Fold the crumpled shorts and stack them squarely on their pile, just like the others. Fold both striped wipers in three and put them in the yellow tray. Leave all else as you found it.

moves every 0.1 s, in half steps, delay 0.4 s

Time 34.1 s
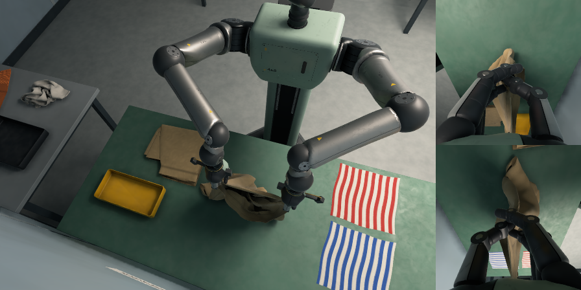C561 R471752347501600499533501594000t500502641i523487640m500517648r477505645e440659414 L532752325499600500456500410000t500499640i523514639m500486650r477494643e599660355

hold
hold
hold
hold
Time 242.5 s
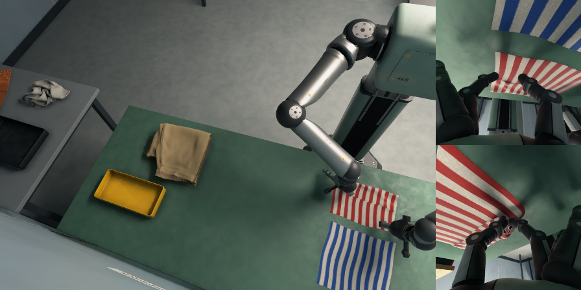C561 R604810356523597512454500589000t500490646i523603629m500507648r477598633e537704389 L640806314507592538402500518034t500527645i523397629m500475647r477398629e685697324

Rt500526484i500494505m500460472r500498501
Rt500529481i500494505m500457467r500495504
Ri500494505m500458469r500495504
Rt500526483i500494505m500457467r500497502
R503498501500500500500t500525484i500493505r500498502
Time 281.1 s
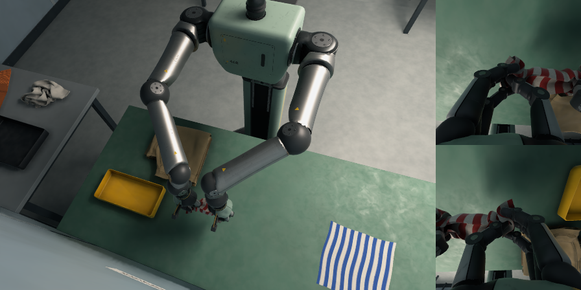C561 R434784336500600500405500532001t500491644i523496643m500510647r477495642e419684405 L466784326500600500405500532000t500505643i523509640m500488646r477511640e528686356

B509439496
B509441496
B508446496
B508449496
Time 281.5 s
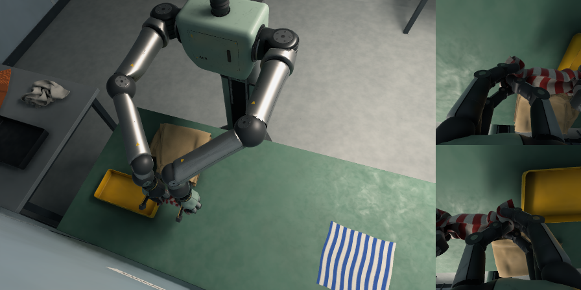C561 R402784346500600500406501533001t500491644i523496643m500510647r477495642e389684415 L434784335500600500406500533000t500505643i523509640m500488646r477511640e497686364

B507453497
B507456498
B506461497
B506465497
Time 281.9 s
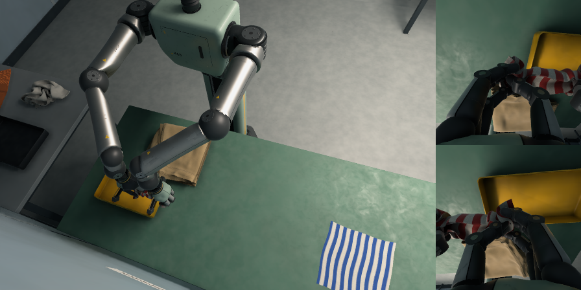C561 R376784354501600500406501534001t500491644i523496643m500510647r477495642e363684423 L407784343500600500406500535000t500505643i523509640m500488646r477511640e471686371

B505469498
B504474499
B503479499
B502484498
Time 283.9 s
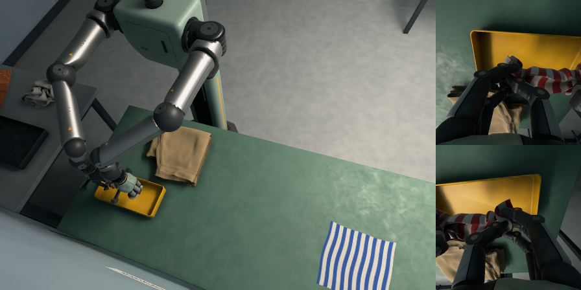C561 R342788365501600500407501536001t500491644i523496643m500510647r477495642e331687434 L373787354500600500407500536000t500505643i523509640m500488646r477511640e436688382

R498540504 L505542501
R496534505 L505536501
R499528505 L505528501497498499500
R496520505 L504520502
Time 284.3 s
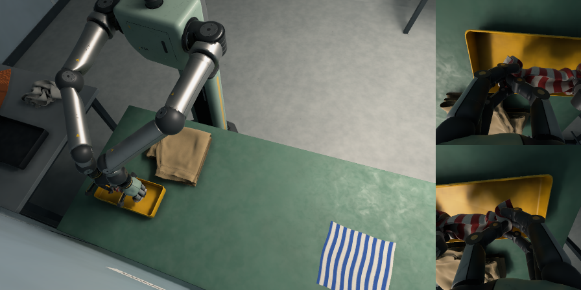C561 R343797365500600500406500535001t500491644i523496643m500510647r477495642e335694433 L374797353500600501406499535000t500505643i523509640m500488646r477511640e435694382

L503510501
R497500507
R499498505500500500500 L505498501
hold
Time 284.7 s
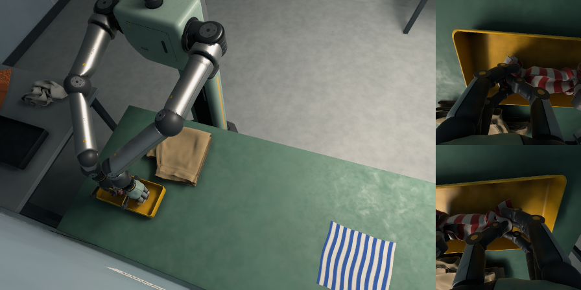C561 R343806364500600500406500535001t500491644i523496643m500510647r477495642e340700432 L374806353500600500406500535000t500505643i523509640m500488646r477511640e433699384

hold
R497500507 L505502501
R497504507 L505506501
R497510507 L505512501
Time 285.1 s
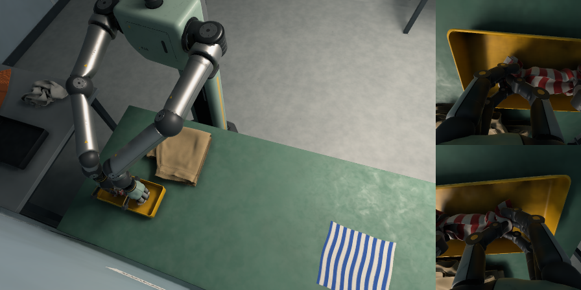C561 R343807364500600500406500535001t500491644i523496643m500510647r477495642e341701432 L374807353500600500406500535000t500505643i523509640m500488646r477511640e433700385

R497514507 L505514501
R497516507 L505516501
R494514506 L505516501
R495512508 L505512501e486506508
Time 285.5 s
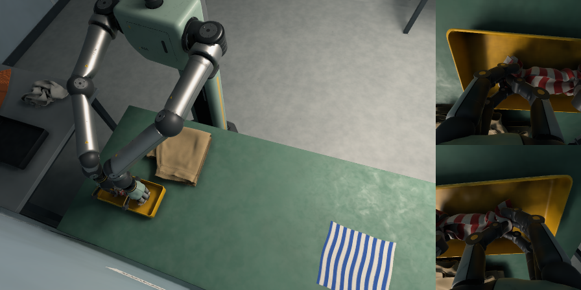C561 R343808364500600500406500535001t500491644i523496643m500510647r477495642e341702432 L374808353500600500406500534000t500505643i523509640m500488646r477511640e433700385

R495508508 L504508500e486500508
L504506500i500501500
R495502508
hold
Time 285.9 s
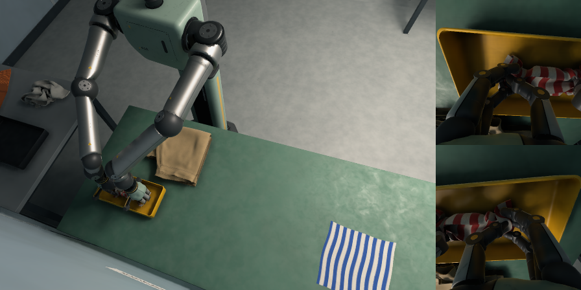C561 R343811364500600500406500535001t500491644i523496643m500510647r477495642e344705432 L374811353500600500406500535000t500505643i523509640m500488646r477512640e431703386

hold
Rm500484493r500496498 L507504500t500480488m500517494
R493502507t500516491i500503500m500491496r500504501 L509504499t500489493i500493502m500510496r500492503
Rt500497498i500517503m500505499r500517503 Lt500508500i500483504m500497499r500479505
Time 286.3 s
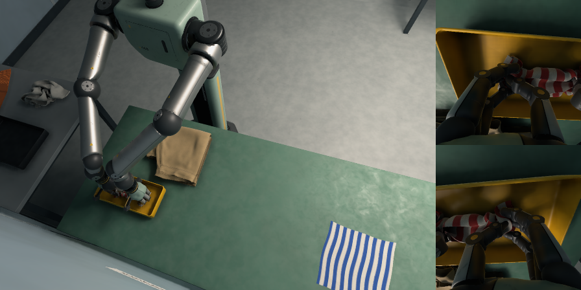C561 R343812364500600500406500534001t500491644i523496643m500510647r477495642e345706432 L374812353499600500406500535000t500504642i523509640m500487646r477512640e430702386

R492500510t500483501i500527504m500514500r500523504 L509504499t500521502i500469506m500488500r500467506
R492500510t500481501i500524503m500516500r500527503 L509504499t500523503i500471505m500486501r500472504
Rt500481501i500520501m500515501 L505502501t500523503i500478503m500486502r500477503
R500498507t500485500i500510500m500506500 Lt500521503i500490501m500493501r500489501
R499498505t500489500i500503500m500501500r500504500 L501502506t500519502m500498500r500495500
Rt500493500 L501502506t500516502r500499500
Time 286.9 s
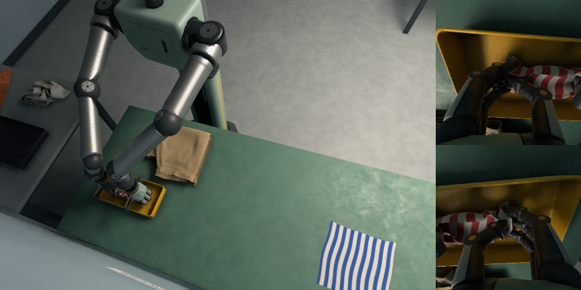C561 R342813365500600500406500535009t500487644i523509645m500514646r477507645e345706432 L375812353500600500406500534007t500510642i523495644m500485645r477495644e431702386

R499498505 L501502506m500501500
Rt500498500i500499500m500499500r500499500 L502502503t500498500i500503499m500502499r500502499
Rt500513497i500493498m500493498r500493498 L502502503t500485497i500507498m500507498r500507498
R499498505t500525493i500488497m500488497r500488497 Lt500474493i500512497m500512497r500512497
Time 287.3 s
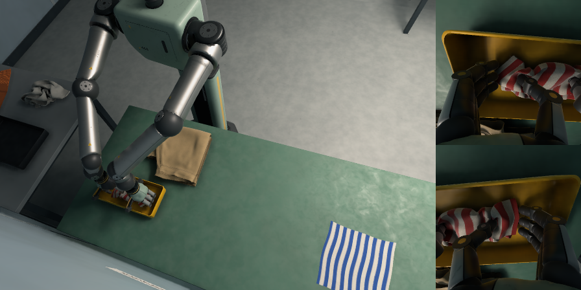C561 R341813365500600500406500535040t500469644i523527646m500527646r477526646e344706433 L376812352500600499406500534036t500527644i523475647m500474647r477474647e432702385

R497498507t500499501i500501501m500501501r500501501 L507502503t500472490i500513496m500513497r500512497
Rt500495503 Lt500482494i500509498m500509498
Rt500497502i500502501m500502501r500502501 Lt500495500i500504500m500504500r500504500
Rt500510498i500494499m500494499r500494499 Lt500504504m500500501r500501501
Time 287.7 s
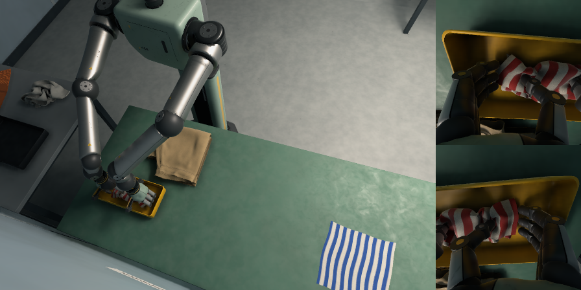C561 R341813365500600500406500535039t500468644i523524646m500524646r477524646e344706433 L376812352499600500406500535036t500530644i523477646m500476646r477476646e432702385

Rt500513497i500492498m500492498r500492498 Lt500506505i500499502m500499502r500499502
Rt500507498i500496499m500496499r500496499 L499498503t500506504r500499502
Rt500502500i500498500m500498500r500498500 Lt500505503
Rt500499502r500500501 Lt500505502i500500501
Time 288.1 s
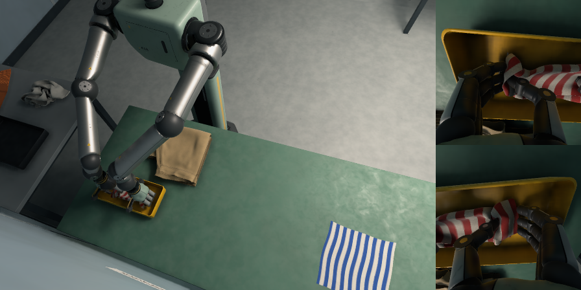C561 R340813365500600500406500535032t500474644i523523647m500523647r477523646e343706433 L377813352500600500406500534003t500507638i523488643m500487644r477487643e433702385

Rt500497502i500500501m500500501r500501501 Lt500504502m500500501
R501496509 Lt500504502r500499501
Rr500500501 Lt500504502
Rt500498501
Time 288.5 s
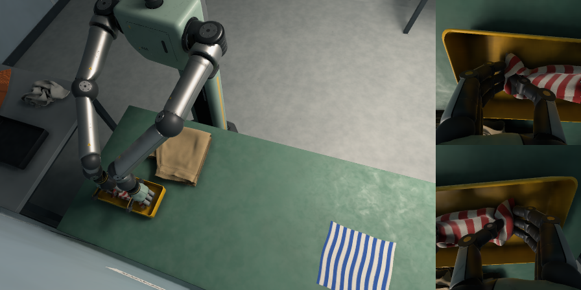C561 R340813365500600500406500535016t500483642i523517645m500517645r477517645e343706433 L377813352500600500406500534009t500513642i523487645m500486645r477486645e432702385

R500498507
hold
hold
R499494505 L504496502
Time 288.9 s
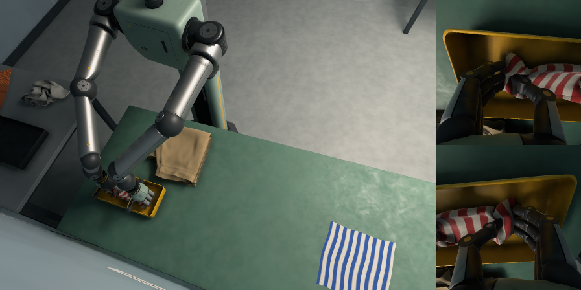C561 R340813365500600500406500535018t500481644i523517646m500517646r477517646e342705433 L377812352500600500406500534010t500514643i523487646m500487646r477486646e432702385

R497490507 L504490502
R497484507 L504486502
R500478507t500498501i500503501m500503501r500503500 L504480502
R500474507t500495501i500506501m500506501r500506500 L504476502
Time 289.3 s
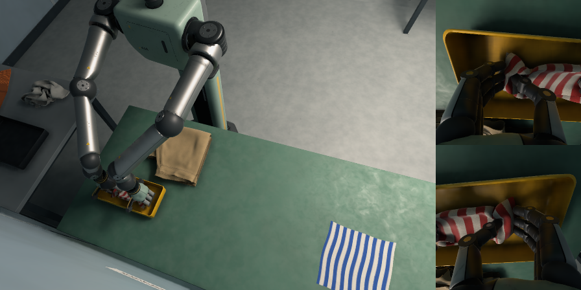C561 R340812366500600500406500535019t500480644i523517646m500517646r477517647e341705433 L377812352500600500406500534010t500514643i523487646m500487646r477486646e432702385

R500474507t500493500i500508500m500508500r500508500 L502474503
R500476504m500506500 L502474503
R500476504 L502476503t500503500i500494500m500495500r500496500
R501476506 L501476502t500507500i500491500m500491500r500492500
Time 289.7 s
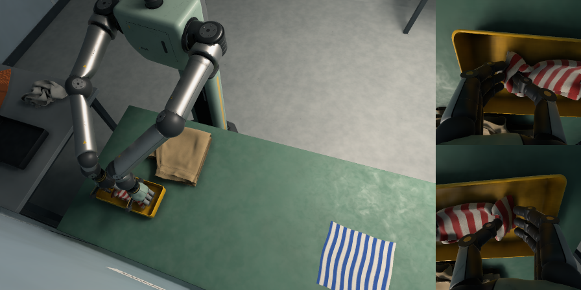C561 R340809366500600500406500535021t500479645i523518647m500518647r477518647e339702433 L377809352500600500406500534013t500517644i523487646m500486646r477486646e434700384

R500474504 L501474502t500510500i500488500m500489500r500490500
R500476504 L502476503r500492500
R500480504 L502480503
R500484504 L502484503
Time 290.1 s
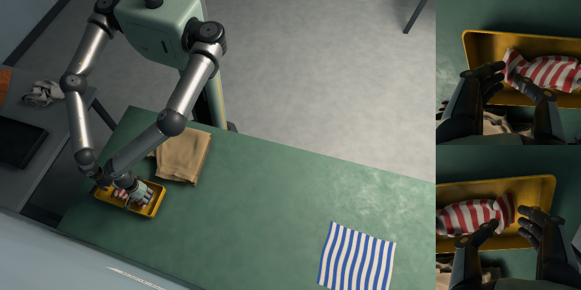C561 R340804366500600500406500535034t500473645i523525646m500525647r477525647e335698434 L377804352500600500406500534016t500518644i523485646m500484646r477484646e436696382

R500488504 L502488503
hold
hold
hold
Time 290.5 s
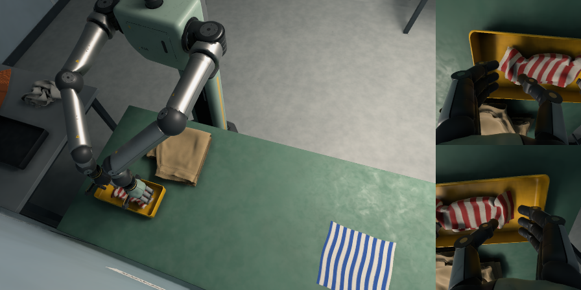C561 R340800366500600500406500535034t500473645i523525646m500525647r477525647e333695434 L377800352500600500406500534034t500527645i523475646m500475646r477475646e437693382

R502498503
hold
Le495516503
L499498503e499524505
R500498504 Le499530505
Le499530505
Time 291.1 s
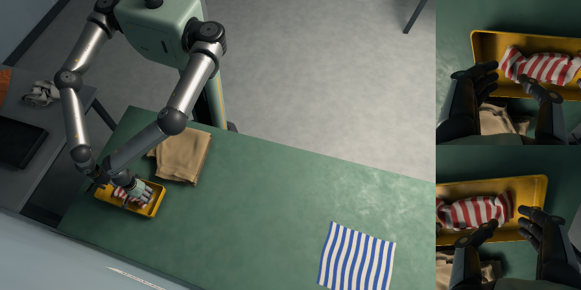C561 R340799366500600500406500535034t500473645i523525646m500525647r477525647e333694434 L378799352500600500406500534035t500527645i523474646m500475646r477475646e437692381

R502500503t500502500i500498500m500497500r500497500 L502500503t500498500i500502500m500502500r500502500
R504502502t500504500i500495500m500495500r500495500 L498504504t500496500i500504500m500505500r500505500e489520509
R507506500t500504500m500495500r500495500 L493506504
R509512499t500504500i500495500m500496500r500496500 L493512507t500496500i500504500m500505500r500505500
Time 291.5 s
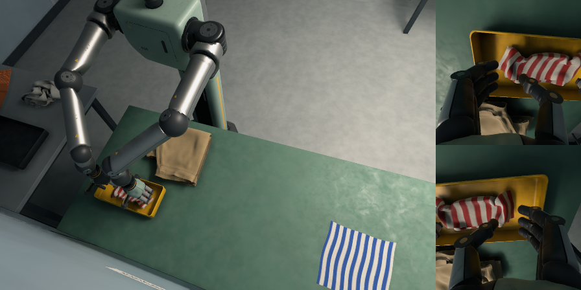C561 R340799366500600500406500535034t500473645i523525646m500525647r477525647e333694434 L377799352500600500406500534035t500527645i523474646m500475646r477475646e438696381

R511516498t500502500i500499500m500499500 L491516508t500496500i500504500
R512518497t500510497i500496498m500495498r500494498 L491518508t500495499i500502500
R512518500t500501500i500499500m500499500r500499500 L493520507t500501500i500499500m500500501
R507520500t500504499i500498500m500497499r500497499 L494520506t500499500i500500501m500501500
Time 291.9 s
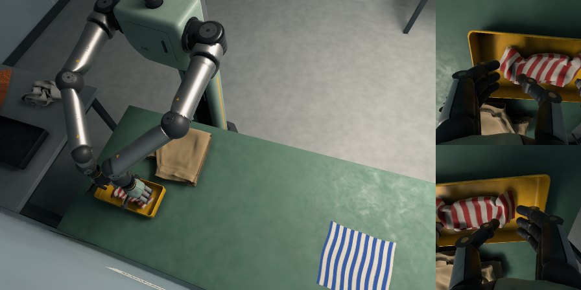C561 R340800366500600500406500535028t500476645i523522646m500521647r477521647e334695434 L377800352500600500406500534029t500525644i523477646m500478646r477478646e438700382

R502522503t500498501i500501501m500502501r500502501 L498522504t500492498i500504499m500505499r500505499
R503522505 L499522503t500499501i500502500m500500499r500500501
R500520504t500498501 L502522503m500499500r500499500
R500520504 L502518503
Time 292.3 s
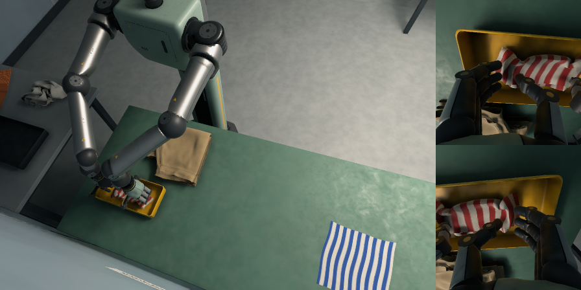C561 R343804364500600500406500535019t500481643i523518645m500518646r477517646e339698432 L374804353500600500406500534022t500521644i523480646m500481647r477481646e434703384

R500516504 L501514502
R501512506 L501510502
R500506507 L502508503
L503506505t500501500
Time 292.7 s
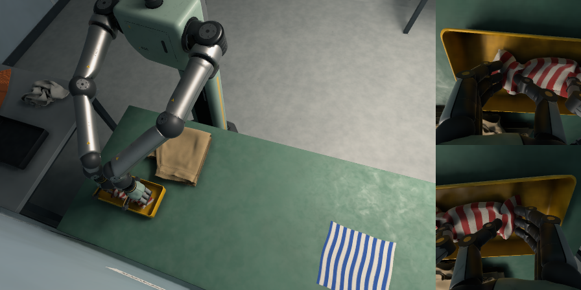C561 R343810364500600500406500535021t500480644i523519646m500519647r477518647e343703432 L374810353500600500406500534019t500519644i523482646m500482646r477482647e432706386

R500500504
hold
Li500499501
Lm500499501r500499501
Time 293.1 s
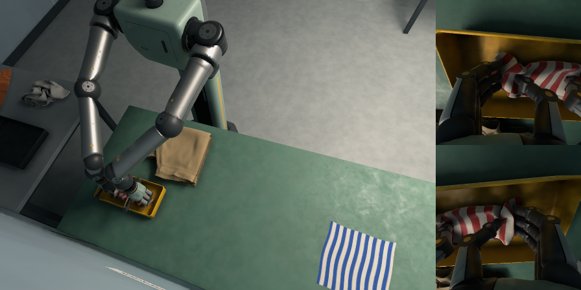C561 R343812364500600500406500535022t500480645i523519646m500519647r477519647e346706432 L374812353500600500406500534021t500520645i523481646m500482646r477481646e431707387

Rt500498500i500502501m500501500r500502500 Lt500503500i500498501m500497501r500498501
R499500505t500495500i500506500m500505500r500506499 L505504504t500507500i500493500m500493500r500494501
R495502508t500492500i500511500m500510500r500511499 L508504502t500512500i500489500m500488500r500489500
R494502509t500489500i500516500m500515500r500513500 L510504501t500516500i500484500m500484500r500484500
R494500509t500486500i500519500m500518500r500511500 L510504501t500518500i500482500m500486500r500480500
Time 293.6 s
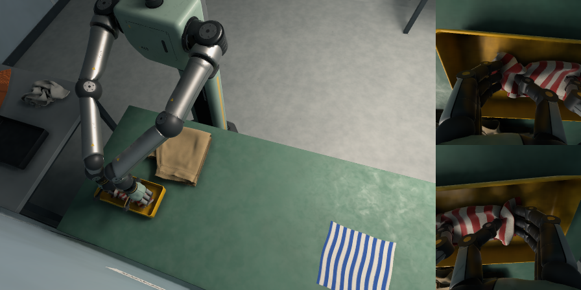C561 R343813364500600500406500535022t500480645i523519646m500519647r477519647e347706432 L374812353500600499406500534021t500520645i523481647m500482646r477481646e431707388

R495500508t500486500i500515500m500510500 L508502502t500517500i500490500m500493500r500486500
R495500508t500488500i500503500m500503500r500503500 L509502504t500514500i500496500r500497500
R496498509t500490500i500497500m500498500 L508502502t500509500i500498500r500499500
R496498509i500495500 L508502502t500492500i500504500m500503500r500505500
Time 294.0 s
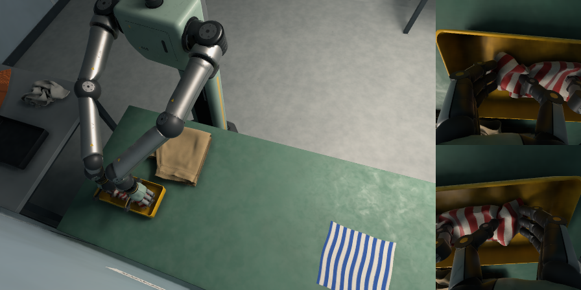C561 R342813364500600500406500535039t500473644i523530646m500530646r477530646e346706432 L375812352500600500406500534043t500530644i523470647m500469647r477470646e431707387

R495498508t500495501 L508502502t500479497i500510499m500508499r500509499
R495498508t500498501 L508502502t500469493i500515498m500513498r500514498
R495498508t500500501 L508502502t500472492i500514498m500513498r500513498
Rt500502500 L508500502t500484496m500510499r500509499
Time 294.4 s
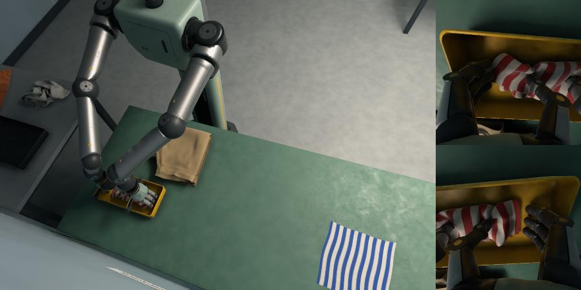C561 R341813365500600500406500535057t500461644i523537646m500535646r477534646e344706433 L376813352500600500406500534056t500541644i523463646m500467646r477462646e433707386

Rt500504500 Lt500496501i500505500
Rt500505500 Lt500502503i500502501m500503501r500502501
Rt500506500 Lt500503503i500500501r500500501
Rt500507500 Lt500503503m500501501
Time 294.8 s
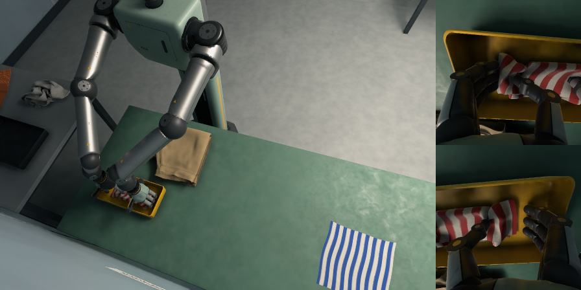C561 R340813365500600500406500535059t500458645i523535646m500535646r477534646e342705433 L377813352500600500406500534020t500515639i523477645m500477645r477475645e434707386

Rt500507500 Lt500503502
Rt500507500
Rt500507500 Lr500500501
Rt500503500i500499500m500499500r500499500 Lt500502501i500500501
R497496507500500500500t500500499i500495500m500495500r500496500 L502500503501500502500t500503501m500499500
R497490507i500492500m500492500r500492500 Lt500505501i500499500m500498500
R500482504499500498500i500490500m500490500r500490500 L499500503502500503500t500506501i500498500m500496500r500499500
R505476504497500495500t500499500i500489500m500489500r500489500 L500498504501500506500t500506502m500496501
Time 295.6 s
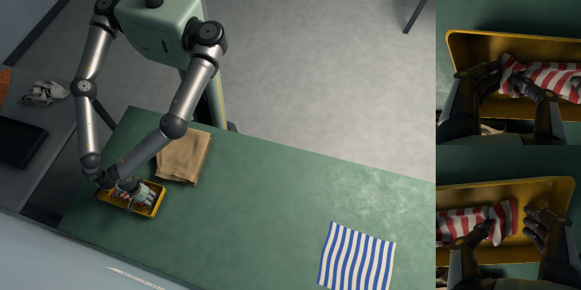C561 R340813365500600500406500535054t500463645i523535646m500535646r477534646e342705433 L378813352500600500406500534019t500518643i523479646m500481646r477478646e435707385

R505474504498500492500t500508500i500499500m500499500r500499500 L500498504502500508500t500506502m500496501
R507474503498500492500t500501500i500500501m500500501r500501500 L502498503502500508500t500505501
R511476503498500492500t500503500i500498500m500498500r500499500 L502498503502500508500t500504501m500497501
R513478502497500490500t500504500i500495500m500495500r500496500 L502498503502500508500t500502500m500497501
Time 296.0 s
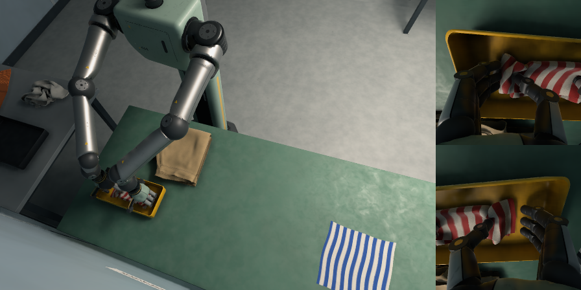C561 R339811365501600500406501535047t500463645i523528646m500528646r477527646e340703433 L377813352498600501406498534022t500520643i523478646m500480646r477478646e436707385

R516484500497500490500t500508501m500496500 L502498503502500508500t500499500
R519492500498500492500t500511500 L500498504504500507500m500497501
R519498500499500494500t500506499i500496499m500496499r500497500 L502498503503500505500m500497501
R518504498497500495500t500516495i500491497m500491497r500491498 L502500503501500506500
